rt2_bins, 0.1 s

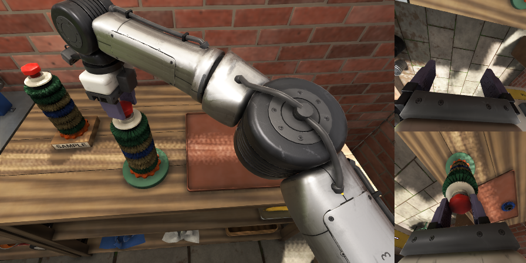R 572 144 279, 0 0 -100, 94 -34 0, 41. L 329 400 346, 0 0 -100, 0 -100 0, 94. Camera 237 -5 577, 64 -4 -77, -6 -100 0

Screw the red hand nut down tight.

0 128 128 128 128 128 128 110 128 128 128 128 128 128 0
